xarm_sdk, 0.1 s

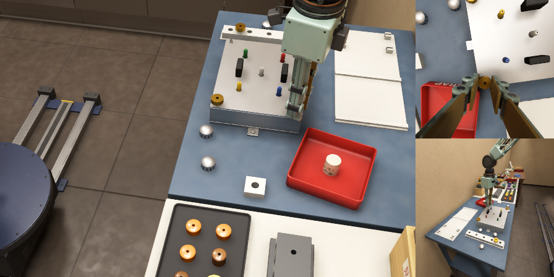R 988 -47 76, 0 0 -100, 28 96 0, 26. Camera 916 -806 782, -10 66 -74, 99 17 1
arm.set_servo_cartesian([988.1, -46.8, 75.5, -180.0, 0.0, 163.6])
arm.set_gripper_position(127)

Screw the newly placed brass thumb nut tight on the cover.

arm.set_servo_cartesian([988.1, -46.7, 75.7, -180.0, 0.0, 142.6])
arm.set_gripper_position(66)
